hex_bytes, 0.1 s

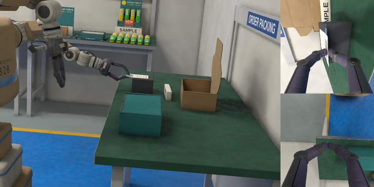R -231 350 1369, 21 98 -1, 3 0 100, 0, tips 0 -6 145, 0 7 146. L -31 487 2188, 96 27 -2, -27 96 1, 0, tips 0 7 145, 0 -6 146. Base. Camera 1347, 2 26 97, 100 -8 0

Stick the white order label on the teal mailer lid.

800800800800800800FF58008008008008008008037A27EC7C07FF804FFF800800800800800800800800800
